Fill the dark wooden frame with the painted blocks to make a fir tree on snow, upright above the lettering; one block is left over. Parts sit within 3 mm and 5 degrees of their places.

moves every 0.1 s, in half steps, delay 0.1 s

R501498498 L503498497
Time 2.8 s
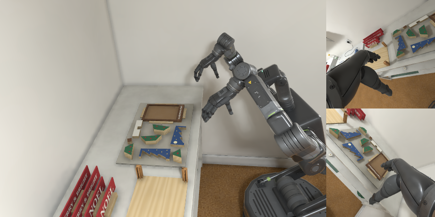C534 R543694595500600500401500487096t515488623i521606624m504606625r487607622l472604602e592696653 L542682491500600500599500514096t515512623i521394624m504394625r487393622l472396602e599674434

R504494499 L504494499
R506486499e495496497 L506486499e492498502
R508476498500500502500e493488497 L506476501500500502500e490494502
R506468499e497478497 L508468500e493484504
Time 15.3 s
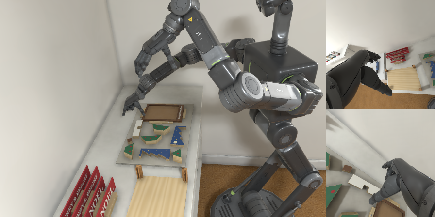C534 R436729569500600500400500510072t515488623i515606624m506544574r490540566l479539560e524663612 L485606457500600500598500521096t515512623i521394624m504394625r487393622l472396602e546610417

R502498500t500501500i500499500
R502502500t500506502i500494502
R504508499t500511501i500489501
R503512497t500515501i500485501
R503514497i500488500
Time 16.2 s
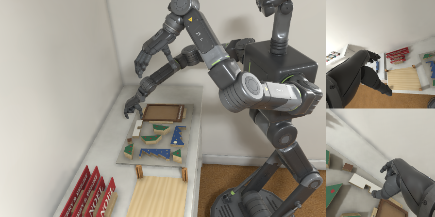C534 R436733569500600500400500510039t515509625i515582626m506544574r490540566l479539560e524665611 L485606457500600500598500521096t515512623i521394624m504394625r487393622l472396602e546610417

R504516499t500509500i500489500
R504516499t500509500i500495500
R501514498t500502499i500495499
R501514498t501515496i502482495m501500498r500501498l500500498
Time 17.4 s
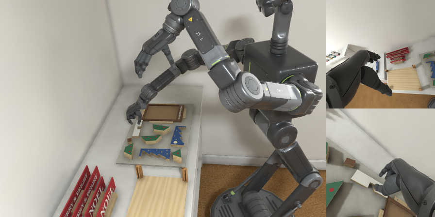C534 R436744569500600500400500510014t515526625i515568625m507544574r490540566l479539560e524670608 L485606457500600500598500521096t515512623i521394624m504394625r487393622l472396602e546610417

hold
hold
hold
R502512500
R502526500
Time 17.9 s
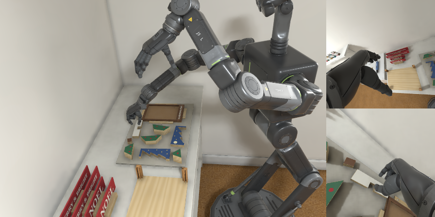C534 R436745570500600500400500510015t515526625i515568625m506544574r490540566l479539560e524671608 L485606457500600500598500521096t515512623i521394624m504394625r487393622l472396602e546610417

R502530500
R502524500
R504520499
R503514497
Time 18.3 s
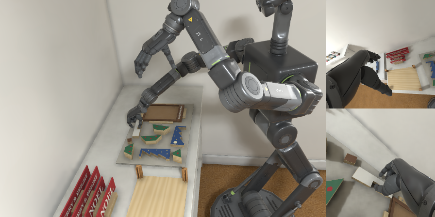C534 R436751570500600500400500510015t515526625i515568625m506544574r490540566l479539560e524673606 L485606457500600500598500521096t515512623i521394624m504394625r487393622l472396602e546610417

R501506498
hold
hold
Rt500505500i500498500
Rt500507500i500495500
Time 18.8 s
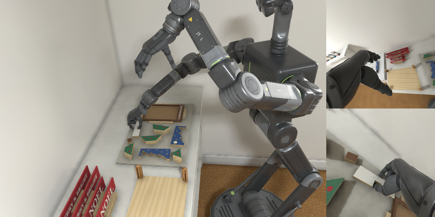C534 R436753569500600500400500510015t515526625i515568625m506544574r490540566l479539560e524675605 L485606457500600500598500521096t515512623i521394624m504394625r487393622l472396602e546610417

hold
Rt500506500i500495500
Rt500505499i500495500
Rt500501499i500497500
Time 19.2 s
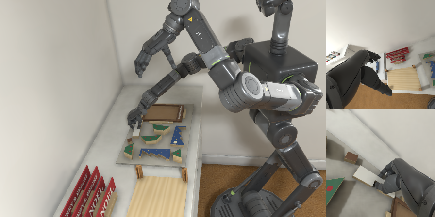C534 R436753570500600500400500510006t515533625i515563625m506544574r490540566l479539560e524675605 L485606457500600500598500521096t515512623i521394624m504394625r487393622l472396602e546610417

Rt501505498i501496498m500500499r500500499
Rt501510497i501492497m500500497r500500497l500500498
Rt501512497i501491497l501500497
Rm500500497r500500497
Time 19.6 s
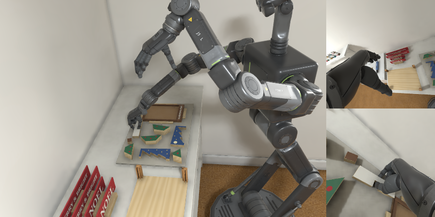C534 R436753570500600500400500510004t515534624i515562625m506544573r490540565l479539559e524674605 L485606457500600500598500521096t515512623i521394624m504394625r487393622l472396602e546610417

Rm500500497r500500497l501501497
Ri502490497m500500497
Rm500500497r500500497l500500498
R504490499500498500500m500500497r500500497l500500498
